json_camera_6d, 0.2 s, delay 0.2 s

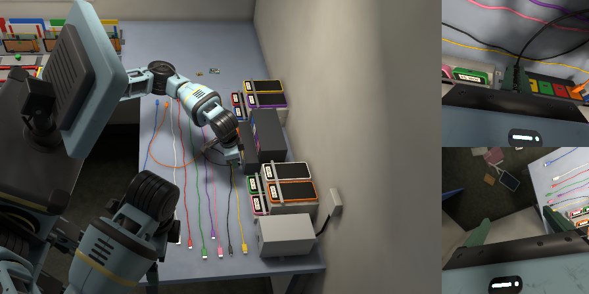R -130 222 868, -7 66 75, 7 -74 67, 110. L 50 58 1480, 19 63 76, -12 -75 65, 10. Base. Camera 1184, 7 -66 -74
{"right": {"position": [-0.130, 0.222, 0.868], "rotation": [-0.995, -0.095, -0.004, 0.068, -0.742, 0.667], "gripper": 0.110}, "left": {"position": [0.050, 0.058, 1.480], "rotation": [-0.975, 0.215, 0.062, -0.124, -0.748, 0.652], "gripper": 0.010}, "base": [0.000, 0.000, 0.000]}

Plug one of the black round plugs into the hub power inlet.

{"right": {"position": [-0.130, 0.222, 0.868], "rotation": [-0.995, -0.095, -0.004, 0.068, -0.742, 0.667], "gripper": 0.110}, "left": {"position": [0.058, 0.054, 1.485], "rotation": [-0.973, 0.222, 0.068, -0.124, -0.745, 0.655], "gripper": 0.000}, "base": [0.000, 0.000, 0.000]}
